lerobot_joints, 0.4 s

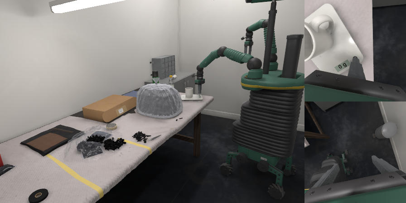R joints 29 8 -11 96 2 76 -40, 366 -440 1143, 0 0 -100, 0 -100 0, 110. L joints -9 66 -2 64 3 50 0, 614 121 801, 0 0 -100, -12 -99 0, 0. Torso joints 643. Base. Camera -526 1885 1424, 69 -64 -32, -70 -72 -6
{"right_j1.pos": 28.5, "right_j2.pos": 8.3, "right_j3.pos": -11.3, "right_j4.pos": 95.7, "right_j5.pos": 1.7, "right_j6.pos": 76.2, "right_j7.pos": -40.1, "right_grip.pos": 100, "left_j1.pos": -9.1, "left_j2.pos": 66.0, "left_j3.pos": -2.4, "left_j4.pos": 64.1, "left_j5.pos": 2.7, "left_j6.pos": 50.0, "left_j7.pos": -0.5, "left_grip.pos": 0, "t1.pos": 643.0, "forward.pos": 0.0, "left.pos": 0.0, "turn_left.pos": 0.0}

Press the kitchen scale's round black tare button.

{"right_j1.pos": 28.5, "right_j2.pos": 8.3, "right_j3.pos": -11.3, "right_j4.pos": 95.7, "right_j5.pos": 1.7, "right_j6.pos": 76.2, "right_j7.pos": -40.1, "right_grip.pos": 100, "left_j1.pos": -10.0, "left_j2.pos": 55.3, "left_j3.pos": -2.6, "left_j4.pos": 67.3, "left_j5.pos": 2.4, "left_j6.pos": 57.4, "left_j7.pos": 0.5, "left_grip.pos": 43, "t1.pos": 643.1, "forward.pos": 0.0, "left.pos": 0.0, "turn_left.pos": 0.0}
